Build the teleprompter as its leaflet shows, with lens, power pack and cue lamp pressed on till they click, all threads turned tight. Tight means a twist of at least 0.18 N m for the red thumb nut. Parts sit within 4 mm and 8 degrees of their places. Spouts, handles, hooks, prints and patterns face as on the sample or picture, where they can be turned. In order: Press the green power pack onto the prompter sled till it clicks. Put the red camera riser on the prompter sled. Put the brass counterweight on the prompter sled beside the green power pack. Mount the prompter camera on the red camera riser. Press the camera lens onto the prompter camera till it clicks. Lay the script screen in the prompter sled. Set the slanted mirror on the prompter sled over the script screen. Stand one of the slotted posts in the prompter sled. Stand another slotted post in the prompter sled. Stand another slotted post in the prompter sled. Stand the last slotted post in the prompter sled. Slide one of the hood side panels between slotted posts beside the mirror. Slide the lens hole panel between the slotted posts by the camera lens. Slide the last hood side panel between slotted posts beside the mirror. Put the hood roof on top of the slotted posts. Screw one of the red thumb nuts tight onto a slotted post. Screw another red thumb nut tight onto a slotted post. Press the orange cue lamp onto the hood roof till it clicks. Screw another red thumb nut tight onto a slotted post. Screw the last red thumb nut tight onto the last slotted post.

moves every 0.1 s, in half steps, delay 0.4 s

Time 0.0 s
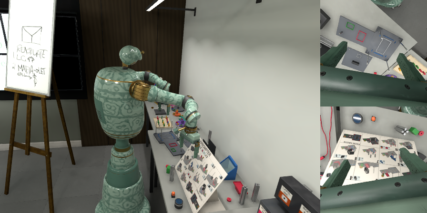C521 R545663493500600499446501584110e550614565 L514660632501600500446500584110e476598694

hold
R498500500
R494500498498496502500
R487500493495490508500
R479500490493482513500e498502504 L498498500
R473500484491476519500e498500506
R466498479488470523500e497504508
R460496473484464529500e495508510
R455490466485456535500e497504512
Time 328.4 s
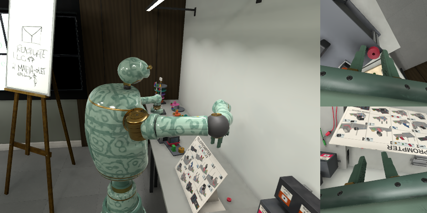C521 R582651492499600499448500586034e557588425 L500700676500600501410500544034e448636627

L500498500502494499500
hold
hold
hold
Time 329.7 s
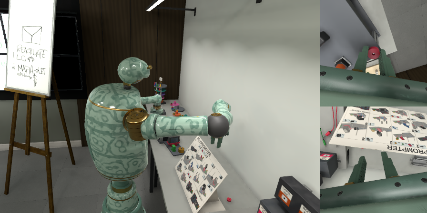C521 R582651492499600499448500586034e557588425 L500700676500600501423499563024e447636627

L500498500500610500500
L500498500500610500500
L500498500500610500500
L499498498501610502500
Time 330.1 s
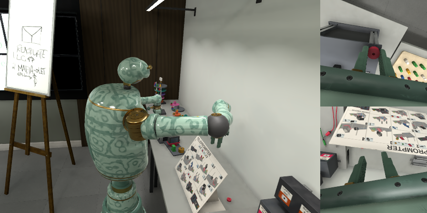C521 R582651492499600499448500586034e557588425 L500700676500600501482499598024e447636627

L499498498501610502500
L499498498500610500500
L499498498500610500500
L499498498500610500500
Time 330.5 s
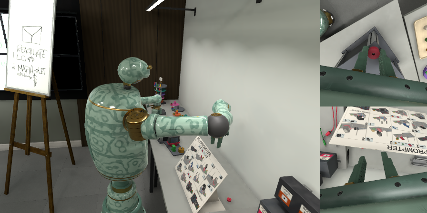C521 R582651492499600499448500586034e557588425 L500701676500600501566499575024e447636627

L499498498501610502500
L499498498501610502500
L499498498501610502500
L499498498501610502500
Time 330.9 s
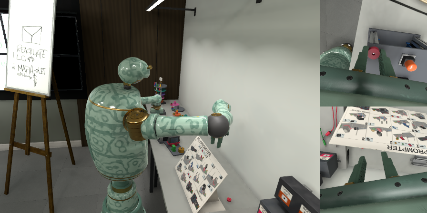C521 R582651492499600499448500586034e557588425 L500701676500600501600500505024e447636627

L499498498501610502500
L499498498501604502510
L499498498501570502500
L497498499501524502500
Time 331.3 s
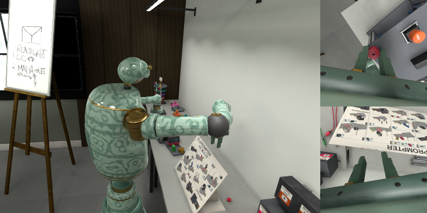C521 R582651492499600499448500586034e557588425 L500701676500600501573500431024e447636627

L498500501500462500500
L498500501500414500500
L500500500500390500500
L500498500500386500500
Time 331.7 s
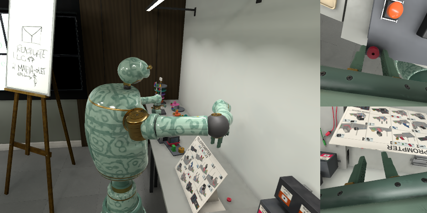C521 R582651492499600500448500586034e557588425 L500700676500600501531501405034e447636627

L500498500500386500500
L498498501500386500500
L500500500500386500500
L499500498500386500500
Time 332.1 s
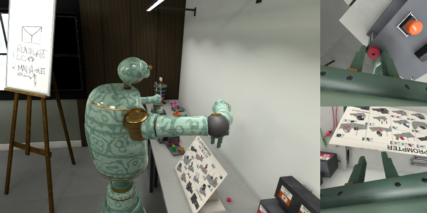C521 R582651492499600499448500586034e557588425 L500701676500600500585500448034e448636627

L499498498500388500500
L498498501501386502500
L498500501500386500500
L499500498500388500500
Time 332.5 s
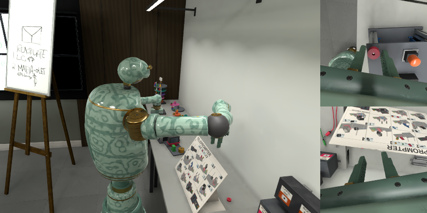C521 R582651492499600499448500586034e557588425 L500701676500600500596500528034e447637627

L500498500500386500500
L500498500500386500500
L499500498500388500500
L499500498500386500500
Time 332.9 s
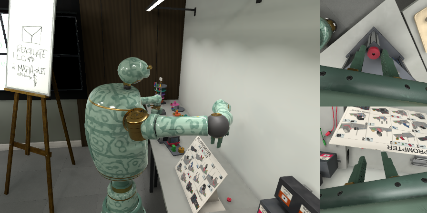C521 R582651492499600499448500586034e557588425 L500701676500600501554499584034e447636627

L498498501500386500500
L498498501500386500500
L500498500500388500500
L499500498500386500500
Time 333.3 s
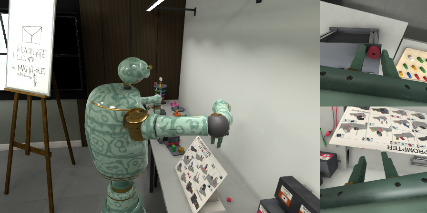C521 R582651492499600499448500586034e557588425 L500701676500600501474499597034e447637627

L499500498500388500500
L500498500500386500500
L500498500502386499500
L500498500502388499500
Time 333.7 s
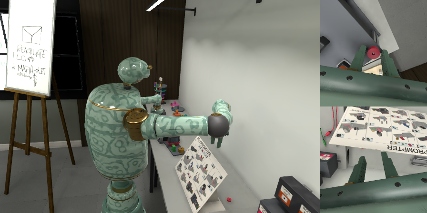C521 R582651492499600499448500586034e557588425 L500701676500600501407500537034e448637627

L498498501500386500500
L498500501499386498500
L499500498500386500500
L499498498500394500500
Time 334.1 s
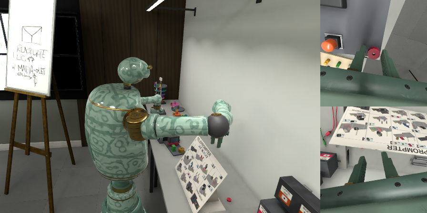C521 R582651492499600499448500586034e557588425 L500701676500600501406500466034e448637627

L499498498500422500500
L500498500502458499479
L500500500500482500500
L498500501500494500500
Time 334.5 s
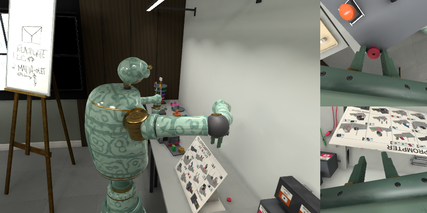C521 R582651492499600499448500586034e557588425 L500701676500600500461500408034e448637627

hold
hold
hold
hold
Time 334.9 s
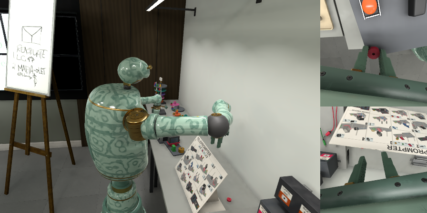C521 R582651492499600500448500586034e557588425 L500700676500600501489501401024e448637627

L500500500500544500500
L500500500500590500500
L500500500500610500500
L498500501500610500500
L498500501500610500500
L498500501500610500500
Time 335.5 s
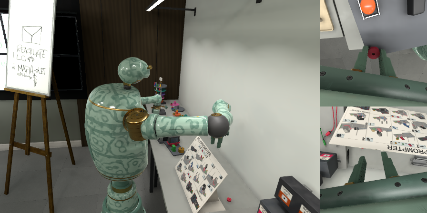C521 R582651492499600500448500586034e557588425 L500700676500600501468501405024e447637627

L500500500500610500500
L500500500500610500500
L500500500500610500500
L500500500501610502500
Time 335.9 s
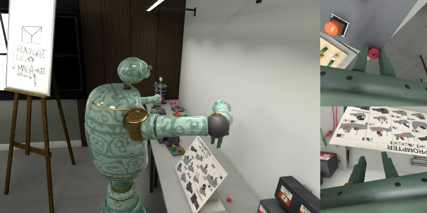C521 R582651492499600500448500586034e557588425 L500700676500600501414501448024e447637627

L500500500501610502500
L500500500500610500500
L500500500501610502500
L500500500501612502500
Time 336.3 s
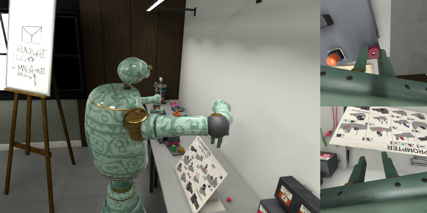C521 R582651492499600500448500586034e557588425 L500701676500600501403500526024e447637627

L500500500500612500500
L500500500500610500500
L500500500500610500500
L500500500500610500500
